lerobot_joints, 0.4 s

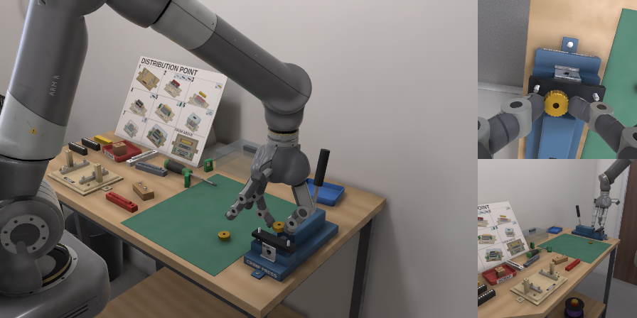R joints 19 14 -8 113 -15 63 -144, 482 -208 114, 0 0 -100, -16 99 0, 22, tips 0 -25 175, 30 101 175, 0 20 177, -30 96 176. Torso joints 663. Camera -176 -710 637, 66 62 -42, 68 -73 0
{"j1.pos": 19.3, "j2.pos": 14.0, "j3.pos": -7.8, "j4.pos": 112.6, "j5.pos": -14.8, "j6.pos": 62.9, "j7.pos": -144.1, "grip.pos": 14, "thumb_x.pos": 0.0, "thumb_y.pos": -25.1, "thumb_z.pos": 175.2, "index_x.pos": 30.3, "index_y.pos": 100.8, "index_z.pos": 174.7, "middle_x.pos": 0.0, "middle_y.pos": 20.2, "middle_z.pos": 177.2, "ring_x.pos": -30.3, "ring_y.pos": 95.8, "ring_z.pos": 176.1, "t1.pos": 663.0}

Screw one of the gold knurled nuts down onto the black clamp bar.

{"j1.pos": 24.3, "j2.pos": 16.3, "j3.pos": -5.3, "j4.pos": 111.3, "j5.pos": -14.7, "j6.pos": 61.2, "j7.pos": -167.5, "grip.pos": 5, "thumb_x.pos": 0.0, "thumb_y.pos": -18.3, "thumb_z.pos": 173.1, "index_x.pos": 30.3, "index_y.pos": 106.7, "index_z.pos": 170.1, "middle_x.pos": 0.0, "middle_y.pos": 11.1, "middle_z.pos": 174.2, "ring_x.pos": -30.3, "ring_y.pos": 95.7, "ring_z.pos": 176.1, "t1.pos": 663.0}
